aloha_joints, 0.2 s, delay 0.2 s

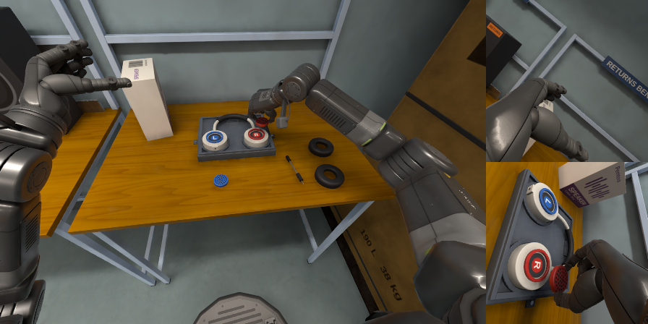R joints 74 41 -57 87 63 -64 -27, 636 -211 109, 40 -25 -88, 53 84 0, 26, tips 14 17 124, 16 72 125, 6 45 63, -10 42 57, -22 42 51. L joints 41 30 -14 134 13 -60 105, 514 151 355, 66 -75 -1, -72 -62 -31, 96, tips 15 12 123, 21 -106 124, 4 -106 125, -13 -107 122, -28 -104 102. Torso joints 261. Base. Camera 106 -18 490, 66 -16 -73, -22 -98 1
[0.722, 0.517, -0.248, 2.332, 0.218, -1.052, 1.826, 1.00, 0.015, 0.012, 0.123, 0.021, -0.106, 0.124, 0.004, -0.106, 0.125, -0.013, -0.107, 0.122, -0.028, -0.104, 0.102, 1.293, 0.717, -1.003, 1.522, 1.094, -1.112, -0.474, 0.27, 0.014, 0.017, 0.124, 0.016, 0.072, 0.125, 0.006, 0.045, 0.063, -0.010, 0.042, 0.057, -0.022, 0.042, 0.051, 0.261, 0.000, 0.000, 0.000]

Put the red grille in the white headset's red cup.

[0.721, 0.516, -0.248, 2.332, 0.218, -1.052, 1.826, 1.00, 0.015, 0.012, 0.123, 0.021, -0.106, 0.124, 0.004, -0.106, 0.125, -0.013, -0.107, 0.122, -0.028, -0.104, 0.102, 1.265, 0.725, -1.036, 1.602, 1.086, -1.093, -0.442, 0.12, 0.014, 0.022, 0.124, 0.016, 0.066, 0.124, 0.006, 0.045, 0.063, -0.011, 0.043, 0.056, -0.022, 0.042, 0.052, 0.261, 0.000, 0.000, 0.000]
